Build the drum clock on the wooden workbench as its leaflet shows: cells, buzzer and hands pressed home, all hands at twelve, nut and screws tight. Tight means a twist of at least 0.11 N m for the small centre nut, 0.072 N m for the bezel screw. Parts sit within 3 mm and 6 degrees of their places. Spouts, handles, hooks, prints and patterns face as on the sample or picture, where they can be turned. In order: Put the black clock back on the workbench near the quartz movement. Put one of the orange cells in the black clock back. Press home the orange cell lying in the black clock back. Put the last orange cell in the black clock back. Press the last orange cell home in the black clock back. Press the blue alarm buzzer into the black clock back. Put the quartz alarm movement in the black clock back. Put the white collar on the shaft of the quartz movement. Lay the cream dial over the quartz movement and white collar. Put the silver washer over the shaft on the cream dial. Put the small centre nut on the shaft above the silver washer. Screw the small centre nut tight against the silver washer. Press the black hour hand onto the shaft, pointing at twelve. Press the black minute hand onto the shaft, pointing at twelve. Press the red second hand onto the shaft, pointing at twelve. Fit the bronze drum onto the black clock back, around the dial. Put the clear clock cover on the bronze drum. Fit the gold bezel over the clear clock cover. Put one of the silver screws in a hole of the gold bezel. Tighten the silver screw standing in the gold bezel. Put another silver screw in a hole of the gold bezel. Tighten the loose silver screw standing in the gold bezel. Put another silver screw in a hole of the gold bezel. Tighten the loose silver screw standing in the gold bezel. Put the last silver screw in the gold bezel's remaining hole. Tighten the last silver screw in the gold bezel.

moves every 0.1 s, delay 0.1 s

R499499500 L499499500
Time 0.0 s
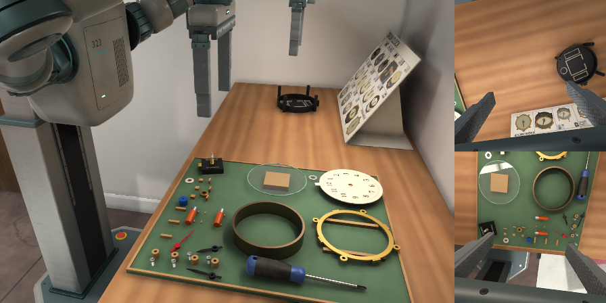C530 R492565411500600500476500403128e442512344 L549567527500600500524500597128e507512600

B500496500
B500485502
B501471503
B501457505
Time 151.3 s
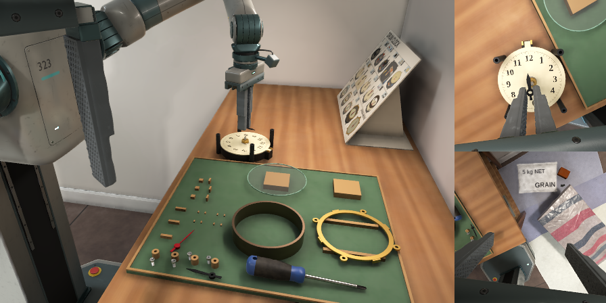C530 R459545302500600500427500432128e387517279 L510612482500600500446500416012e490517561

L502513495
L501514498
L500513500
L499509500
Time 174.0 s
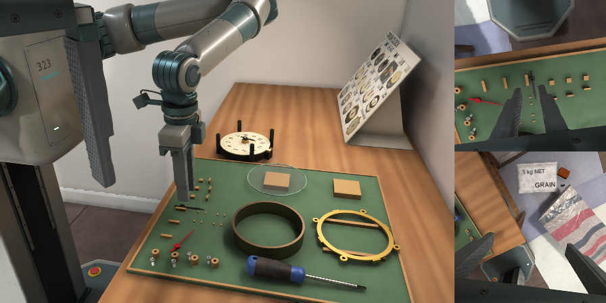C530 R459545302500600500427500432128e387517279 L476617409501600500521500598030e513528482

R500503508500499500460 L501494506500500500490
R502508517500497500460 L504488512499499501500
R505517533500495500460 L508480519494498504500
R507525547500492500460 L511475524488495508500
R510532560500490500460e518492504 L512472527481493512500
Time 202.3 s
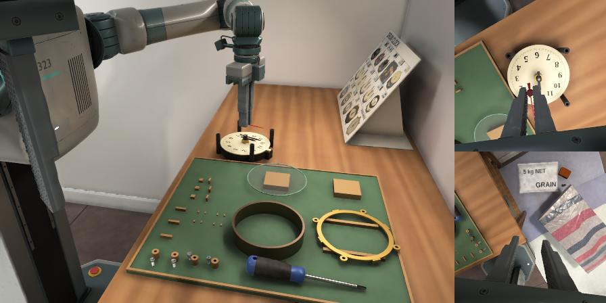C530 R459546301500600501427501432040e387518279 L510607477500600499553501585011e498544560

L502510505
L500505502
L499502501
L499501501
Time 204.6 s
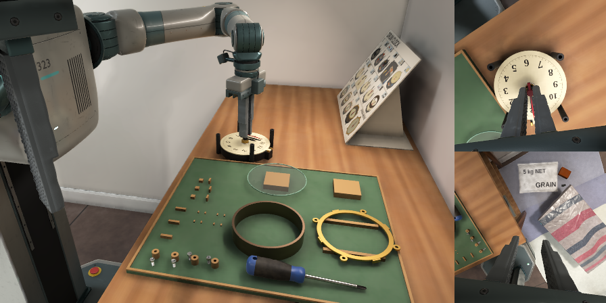C530 R459546301500600501427501432040e387517279 L511616481500600500556500583011e494550564

L499506501
L499504501
L499502501
L499501501
hold
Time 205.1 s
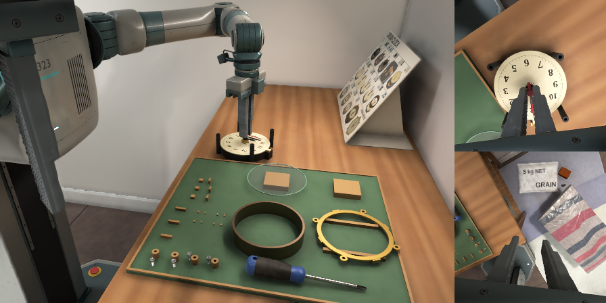C530 R459546301500600501427501432040e387517279 L511616481500600500556500583011e495551564

hold
L499499501
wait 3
L499499501500500500510
L499499501500500500506
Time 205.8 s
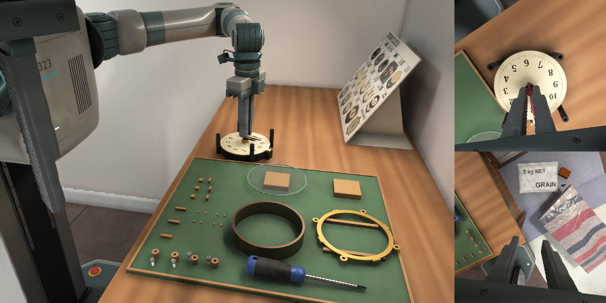C530 R459546301500600501427501432040e387517279 L511616481500600500556500583011e494550564

hold
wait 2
L500497500
L499493500
L499482499
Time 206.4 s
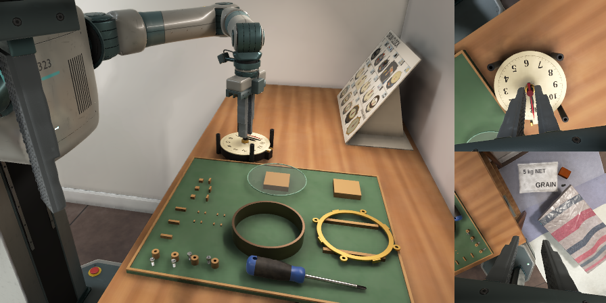C530 R459546301500600501427501432040e387517279 L511616481500600500556500583017e494550564

L500471497500499500500
L502466484500497500500
L505468467500494500500
L507477448500493500500e531483450
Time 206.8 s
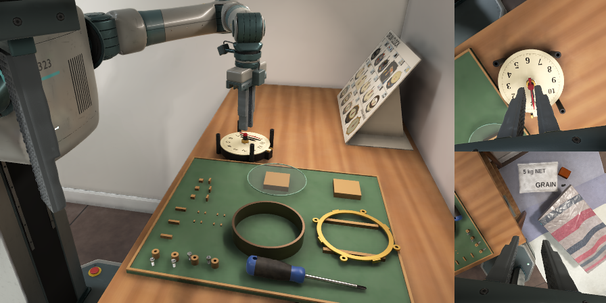C530 R459546301500600501427501432040e387517279 L511609479500600500555500583017e496547563

L509486433500491500500
L510493425500491500500
L509497422500491500500
L510498422499491500500
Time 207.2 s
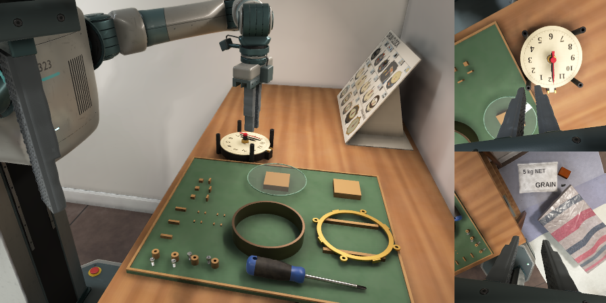C530 R459546301500600501427501432040e387518279 L514603460500600500547500588017e506542544

L510499422499491499500
L510499422499491499500e517496423
L510501423499491499500
L510507426499491499500
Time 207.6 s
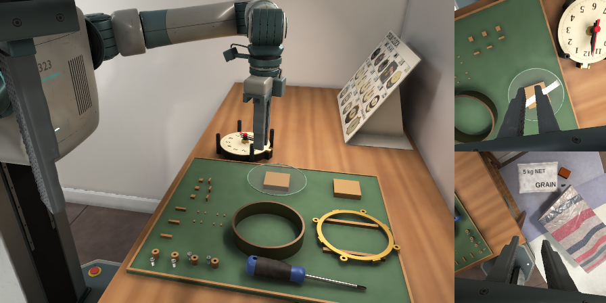C530 R459546301500600501427501432040e387518279 L518603434499600500538500592017e515541519

L510515431499491499500
L508526445499492499500
L506534462499493499500
L503533480499495499500
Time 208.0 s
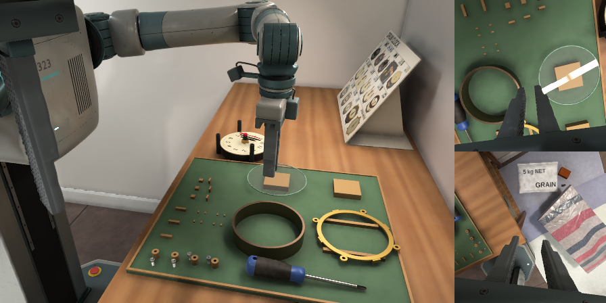C530 R459546301500600501427501432040e387517279 L521607411499600500529500596017e517543496

L501527492
L500516498
hold
hold
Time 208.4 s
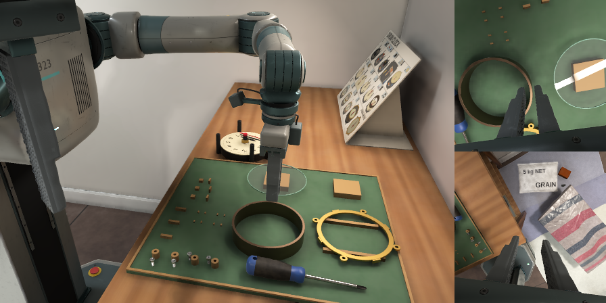C530 R459546301500600501427501432040e387517279 L522616405500600500524500597017e517548491

L500500501
hold
hold
L500502502
L500504502
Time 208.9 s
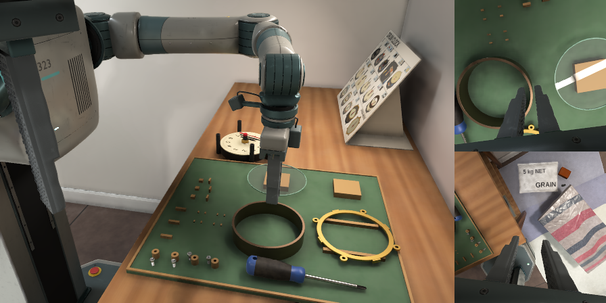C530 R459546301500600501427501432040e387517279 L522617405500600500524500597017e517549491

L500507502
L500509502
L500509502
L499508501
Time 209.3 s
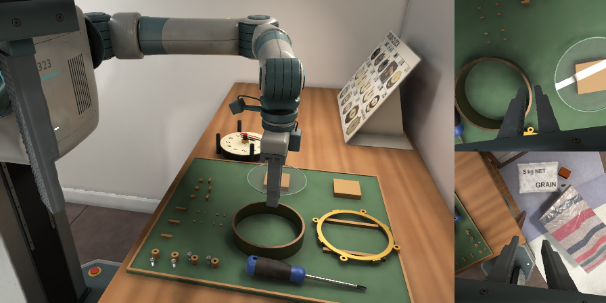C530 R459546301500600501427501432040e387517279 L522620406500600500524500597017e517550491

L499506501
L499505501
hold
hold
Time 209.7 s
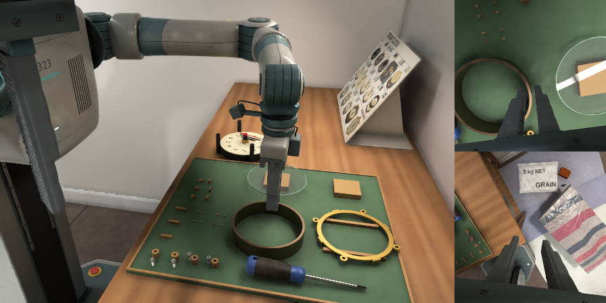C530 R459546301500600501427501432040e387517279 L522622406500600500524500597017e517552491

hold
hold
L499499501500500500483
hold
hold
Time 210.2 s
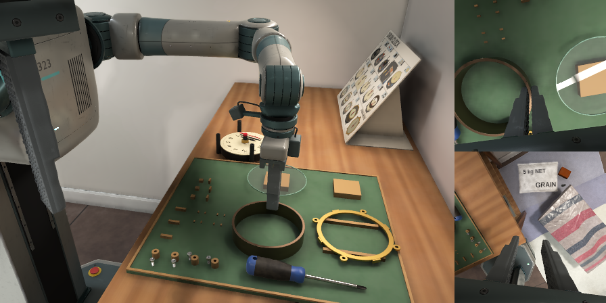C530 R459546301500600501427501432040e387517279 L522622406500600500524500597005e517552491

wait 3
L500497501
L500492501
L500480501
L499464501
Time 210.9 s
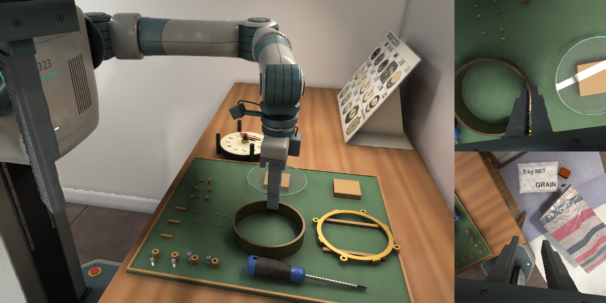C530 R459546301500600501427501432040e387517279 L522621406500600500524500597005e517552491

L498453507
L498448517
L497454534
L496465553
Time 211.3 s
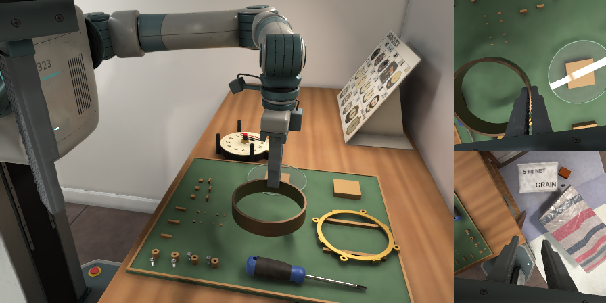C530 R459546301500600501427501432040e387517279 L522607408500600500525500597005e517544493

L494478568e496488563
L493488577e493495571
L493495581e488498576
L493499582
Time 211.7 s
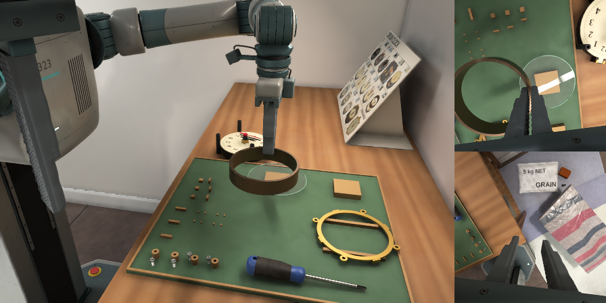C530 R459546301500600501427501432040e387517279 L521600429501600499525501597005e516539512

L493500582
L492500582
L492500583
L492500583e464507573
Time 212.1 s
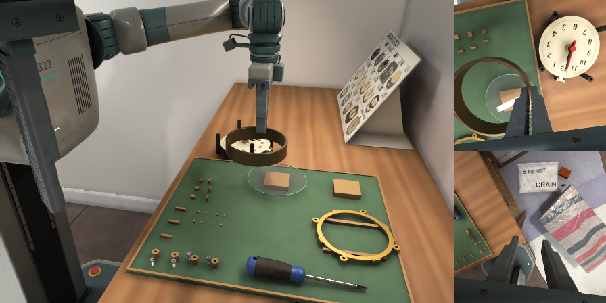C530 R459546301500600501427501432040e387518279 L519600456501600499525501597005e509540537

L493500582e459505571
L493501581e455505567
L494504575e455508560
L494509565e459511549
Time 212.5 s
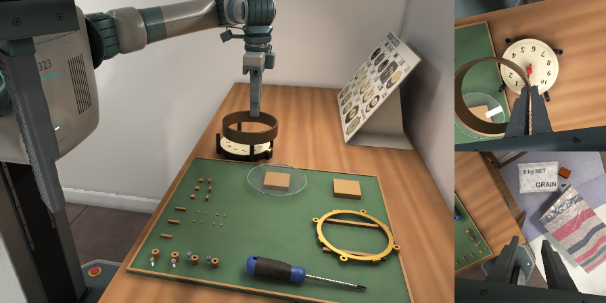C530 R459546301500600501427501432040e387518279 L516600482500600499525501597005e496542561

L495513548e468511536
L496515529e480509521
L498513514e491506509
hold
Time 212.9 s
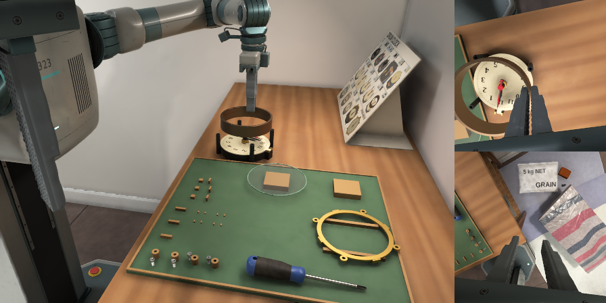C530 R459546302500600501427501432040e387517279 L515605497500600499524501597005e484545576

hold
hold
hold
hold
hold
